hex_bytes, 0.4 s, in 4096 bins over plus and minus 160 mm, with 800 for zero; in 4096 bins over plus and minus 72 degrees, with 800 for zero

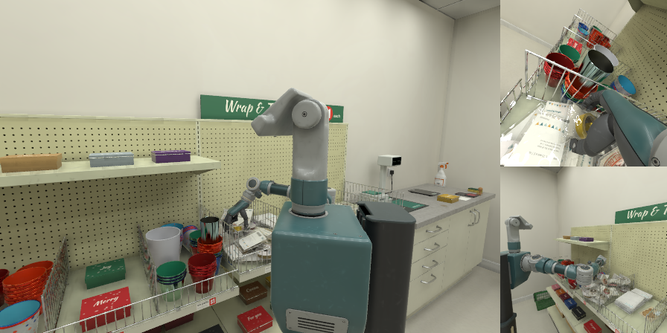R -61 450 1070, 6 100 -8, -96 3 -28, 63, tips 16 9 124, 24 85 126, 6 88 125, -10 41 60, -21 40 54. Camera 616, 0 14 99, 100 0 0

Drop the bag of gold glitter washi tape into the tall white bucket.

8D67BA7CD7D978680281B800800800800800800800800800800800800800800800
